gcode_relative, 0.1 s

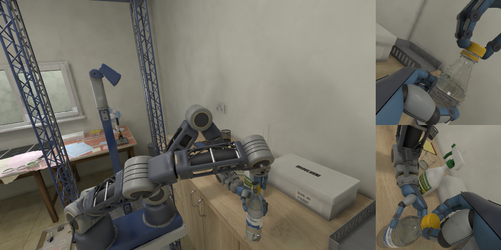R 500 429 1127, 0 0 -100, -56 83 0, 23, tips 13 21 104, 16 57 106, 4 56 106, -10 49 102. L 494 427 1028, 79 -59 -17, -60 -80 -2, 48, tips 15 -11 105, 17 -71 105, 3 -70 105, -10 -70 102. Camera 882 20 1540, -87 39 -30, 43 90 -9

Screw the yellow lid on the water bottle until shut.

T1 G91 G1 X-0.4 Y0.1 Z-0.4 A0.1 B0.0 C-7.7 S8.6
T2 G91 G1 X0.0 Y0.0 Z0.0 A0.0 B0.0 C0.0 S32.6
